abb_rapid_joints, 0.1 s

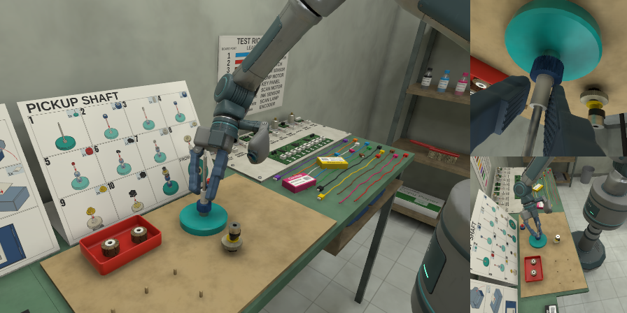R joints 2 55 87 46 59 -137, 614 132 884, -14 62 -77, -97 -22 0, 20. Torso joints 221. Base. Camera 283 630 1248, 43 -80 -41, -87 -50 6
MoveAbsJ [2.1,54.8,87.4,45.9,59.5,-136.9], vmax, fine, tool0;
g_MoveTo 20.0;
Set_torso [221.3];
Set_base [0.0,0.0,0.0];

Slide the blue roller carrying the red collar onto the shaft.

MoveAbsJ [4.4,54.8,85.8,44.0,61.6,-136.8], vmax, fine, tool0;
Set_base [0.1,0.1,0.0];
